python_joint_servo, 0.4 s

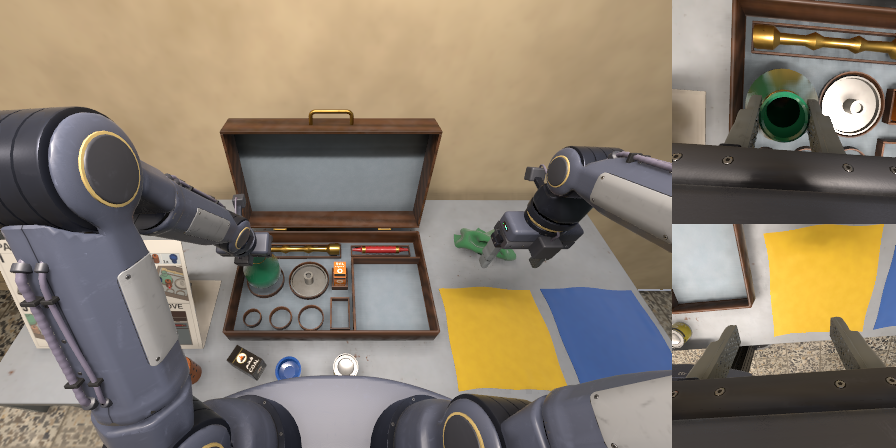R joints 1 2 -11 111 -21 64 -4, 352 -334 302, 0 0 -100, 0 -100 0, 87. L joints -27 33 -30 121 -27 8 25, 462 199 157, 37 0 -93, -1 -100 0, 41. Torso joints 593. Base. Head 0 52. Camera 48 -1 800, 62 0 -78, 0 -100 0
right.servo_j([0.022, 0.027, -0.194, 1.944, -0.372, 1.120, -0.061])
right.gripper.move(0.087)
left.servo_j([-0.463, 0.584, -0.530, 2.120, -0.466, 0.140, 0.437])
left.gripper.move(0.041)
torso.move(0.593)
base.move(0.000, 0.000, 0.000)
head.move(0.000, 0.901)

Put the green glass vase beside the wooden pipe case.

right.servo_j([0.022, 0.025, -0.194, 1.946, -0.372, 1.119, -0.062])
left.servo_j([-0.459, 0.628, -0.540, 2.125, -0.462, 0.091, 0.445])
left.gripper.move(0.032)
